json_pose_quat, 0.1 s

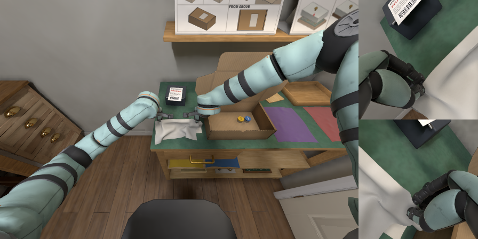R 512 -89 63, -16 0 -99, 99 -2 -16, 0, tips 15 39 101, 19 49 105, 4 46 103. L 512 96 65, -13 0 -99, -99 -1 13, 0, tips 12 -47 99, 19 -50 106, 3 -49 106. Base. Head 0 43. Camera 155 0 537, 62 0 -79, 0 -100 0
{"right": {"position": [0.512, -0.089, 0.063], "rotation": [0.057, -0.711, -0.699, 0.057], "gripper": 0.000, "thumb": [0.015, 0.039, 0.101], "index": [0.019, 0.049, 0.105], "middle": [0.004, 0.046, 0.103]}, "left": {"position": [0.512, 0.096, 0.065], "rotation": [0.046, 0.709, -0.702, -0.049], "gripper": 0.000, "thumb": [0.012, -0.047, 0.099], "index": [0.019, -0.050, 0.106], "middle": [0.003, -0.049, 0.106]}, "base": [0.000, 0.000, 0.000], "head": [-0.002, 0.751]}

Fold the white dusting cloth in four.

{"right": {"position": [0.527, -0.089, 0.049], "rotation": [0.070, -0.706, -0.701, 0.070], "thumb": [0.015, 0.050, 0.096], "index": [0.017, 0.037, 0.100], "middle": [0.004, 0.043, 0.102]}, "left": {"position": [0.526, 0.096, 0.050], "rotation": [0.061, 0.707, -0.701, -0.065], "thumb": [0.017, -0.063, 0.088], "index": [0.016, -0.026, 0.094], "middle": [0.004, -0.037, 0.099]}, "head": [-0.003, 0.751]}
